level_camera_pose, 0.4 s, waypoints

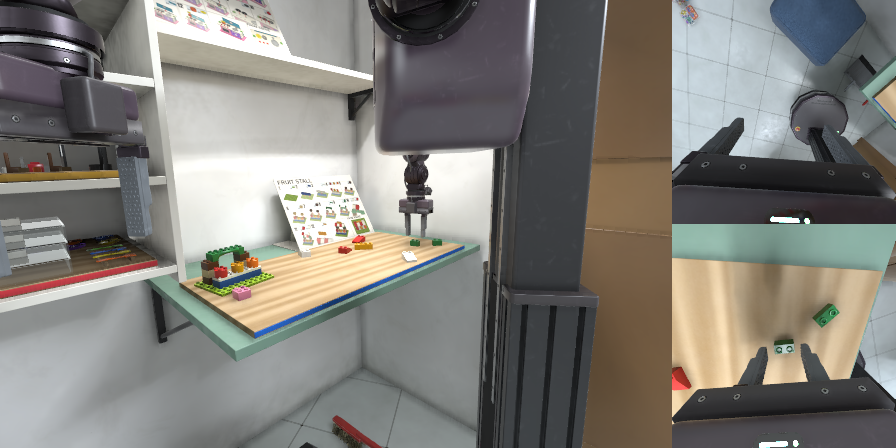R 277 246 1149, 0 100 0, 79 0 -62, 45. L -204 48 252, 0 100 0, 19 0 98, 110. Base. Camera 308, -1 17 98, 100 4 0
R569562537500600500579500438045 L449512313500600500519500598110 B500500500

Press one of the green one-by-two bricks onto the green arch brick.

R569569537500600500580500439045
